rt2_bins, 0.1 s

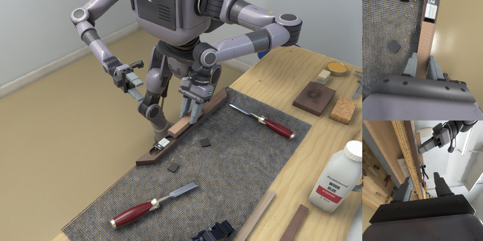R 446 190 48, 22 98 0, -4 1 100, 56. L 444 419 53, 37 0 -93, -1 -100 -1, 30. Camera 958 821 677, -55 -46 -70, -64 77 -1

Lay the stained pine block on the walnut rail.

0 128 128 128 128 128 128 103 128 128 126 128 128 128 255
